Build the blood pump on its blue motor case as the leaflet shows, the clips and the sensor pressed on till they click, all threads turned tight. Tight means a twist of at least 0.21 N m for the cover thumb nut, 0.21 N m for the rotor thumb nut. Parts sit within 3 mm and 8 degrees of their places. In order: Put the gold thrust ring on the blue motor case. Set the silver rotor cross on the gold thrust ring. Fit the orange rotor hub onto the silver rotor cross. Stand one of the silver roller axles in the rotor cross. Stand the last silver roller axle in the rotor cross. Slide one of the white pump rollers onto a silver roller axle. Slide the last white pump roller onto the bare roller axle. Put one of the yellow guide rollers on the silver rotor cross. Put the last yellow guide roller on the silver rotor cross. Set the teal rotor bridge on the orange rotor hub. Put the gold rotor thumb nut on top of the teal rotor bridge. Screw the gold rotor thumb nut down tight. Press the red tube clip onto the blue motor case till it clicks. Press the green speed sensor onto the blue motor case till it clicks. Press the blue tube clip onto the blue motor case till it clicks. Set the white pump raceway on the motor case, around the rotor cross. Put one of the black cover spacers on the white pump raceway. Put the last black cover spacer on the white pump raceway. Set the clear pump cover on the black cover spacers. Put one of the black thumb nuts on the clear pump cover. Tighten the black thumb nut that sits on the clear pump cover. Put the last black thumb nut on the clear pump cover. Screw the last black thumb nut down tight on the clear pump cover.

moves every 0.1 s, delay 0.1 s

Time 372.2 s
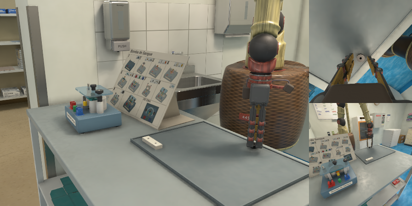C516 R577586461500600500529500596048e596425508

R500503501
hold
hold
hold
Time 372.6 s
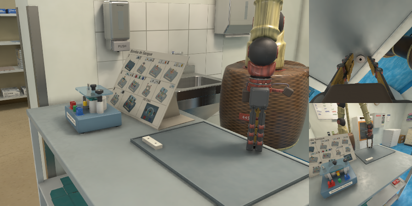C516 R577588461500600500529500596048e595426507

R500499501500500500469
hold
hold
hold
hold
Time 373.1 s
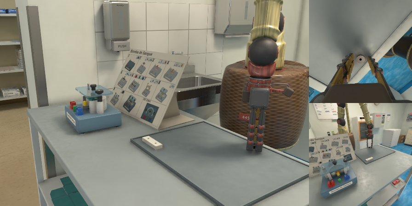C516 R577588461500600500529500596048e595426507

hold
hold
hold
R500498502
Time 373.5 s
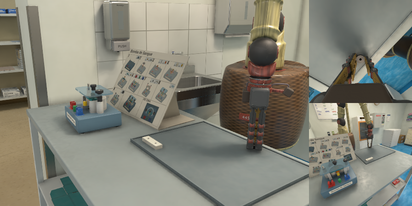C516 R577588461500600500529500596028e595426507

hold
hold
hold
R499492502
R496486503
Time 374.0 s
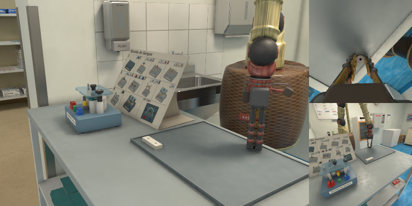C516 R577588461500600500529500596027e595426507

R487479508500497500500
R476478515500494500500
R466478520500489500500
R461481523500484500500
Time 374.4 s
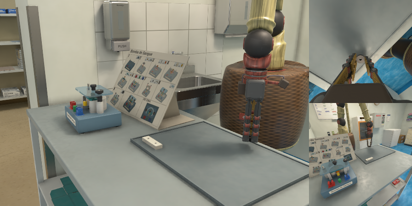C516 R572581464500600500525500597027e594422513

R459484523500481501500
R459487524501480501500
R459488524501480501500
R459487524501480501500
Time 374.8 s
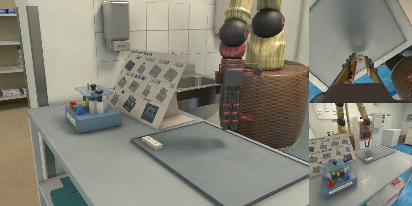C516 R556575473500600499500501600027e588418521

R459488524501480501500
R458488524501480501500
R458488524501480501500
R458488524500480501500
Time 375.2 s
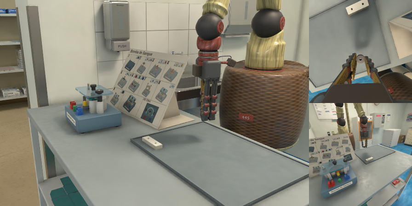C516 R542571481500600500476500597027e581416527

R459488524500480501500
R459488523500480501500
R459488523501480501500
R460489524501480501500
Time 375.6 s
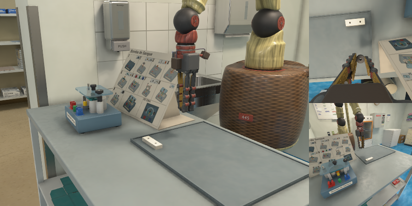C516 R525567491500600499450501586027e574416534

R459488524501480501500
R459487523501480501500
R460488523501480500500
R460488523500480501500
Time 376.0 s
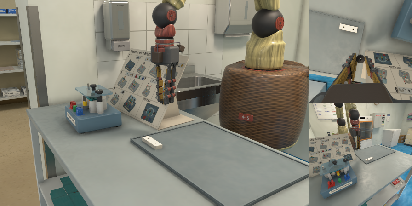C516 R506562501500600500425500566027e568417538

R460488523500480501500
R460488523500480501500
R460488523501481501500
R460488523501481501500
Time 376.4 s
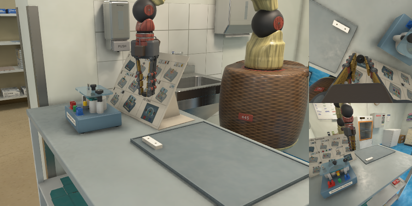C516 R491558509500600500411500546027e560419543

R460487523500480501500
R461488523500480501500
R461488523500480501500
R461488523501480501500
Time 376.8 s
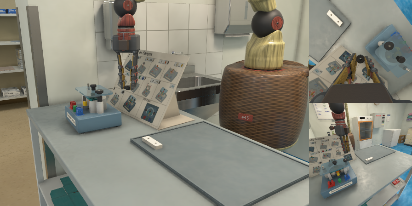C516 R472553520500600500401500516027e552422547

R461487522500481501500
R461488522500481501500
R461488523500480501500
R461489523500480501500
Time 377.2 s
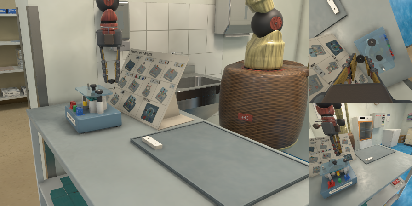C516 R455549529500600500401500488027e544427551

R461490523500482501500
R462492523500484501500
R468497519501489501500
R475502515501494501500
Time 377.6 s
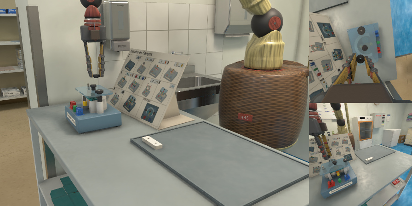C516 R438546538500600500407500462027e534435555

R486506509
R494507504
R500505501
R501502500
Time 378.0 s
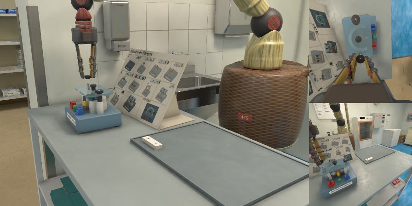C516 R430548543500600500410500457027e529442556

R502500501
hold
hold
hold
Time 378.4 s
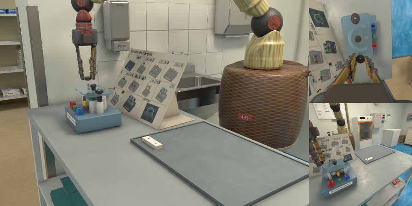C516 R430549543500600501409500458027e528442556

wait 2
R502498499
R503498499
R504498499
hold
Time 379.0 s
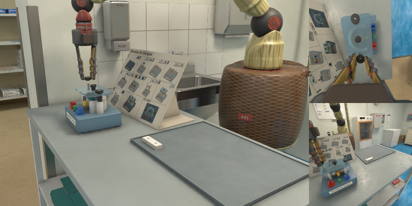C516 R431549543500600501409500458027e529442556

hold
hold
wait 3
R501502500
R501506500
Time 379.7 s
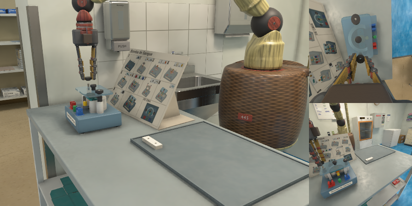C516 R431549542500600501409500458027e529442556

R502508500
R502506500
R502505501
R502504501
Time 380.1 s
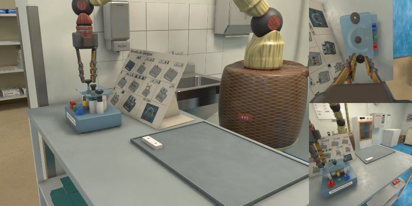C516 R431553542500600501409500458027e528443556

R502504501
R502503500
hold
hold
